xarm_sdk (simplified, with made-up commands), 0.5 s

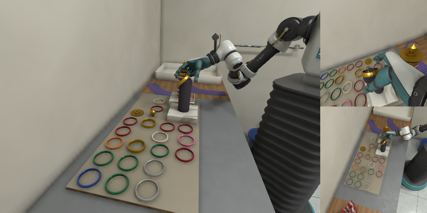R 475 -375 218, 73 20 -65, 24 -97 -3, 94, tips 15 -8 124, 23 101 125, 6 101 125, -10 40 66, -21 39 59. Base. Camera 982 186 438, -49 -75 -45, -84 54 2
arm.set_servo_cartesian([475.0, -375.3, 217.7, -177.6, -49.5, 12.1])
arm.set_gripper_position(833)
arm.move_thumb(14.9, -8.0, 124.3)
arm.move_index(23.3, 100.9, 125.3)
arm.move_middle(6.5, 101.1, 125.2)
arm.move_ring(-9.8, 39.9, 66.0)
arm.move_little(-21.1, 39.0, 59.4)
base.move(0.0, 0.0, 0.0)

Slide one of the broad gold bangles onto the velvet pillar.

arm.set_servo_cartesian([489.0, -387.1, 227.9, -149.1, -37.1, -7.7])
arm.set_gripper_position(757)
arm.move_thumb(14.9, -3.0, 124.3)
arm.move_index(23.3, 95.9, 125.3)
arm.move_middle(6.5, 96.1, 125.2)
arm.move_ring(-10.0, 39.9, 65.9)
arm.move_little(-21.3, 39.5, 58.9)
base.move(0.1, -0.3, 0.0)
